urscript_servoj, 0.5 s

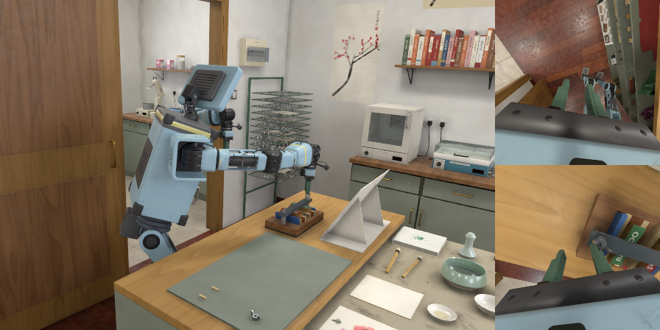R joints 105 7 -82 39 82 -92 55, 650 -125 123, -1 0 -100, -40 -92 1, 46. L joints 123 71 -84 131 105 -101 62, 341 307 241, 0 0 -100, 1 -100 0, 30. Torso joints 462. Base. Camera -266 -1772 742, 32 91 -26, 94 -33 4
servoj([1.8290, 0.1216, -1.4248, 0.6878, 1.4232, -1.6070, 0.9657]) # right
rq_move(148) # right
servoj([2.1401, 1.2433, -1.4740, 2.2939, 1.8379, -1.7582, 1.0871]) # left
rq_move(185) # left
set_torso([0.462])
set_base([0.000, 0.000, 0.0000])

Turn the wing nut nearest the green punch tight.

servoj([1.8149, 0.2370, -1.4121, 0.8245, 1.4182, -1.6123, 0.7268]) # right
servoj([2.1407, 1.2419, -1.4736, 2.2951, 1.8388, -1.7580, 1.0898]) # left
set_base([0.000, 0.000, -0.0001])
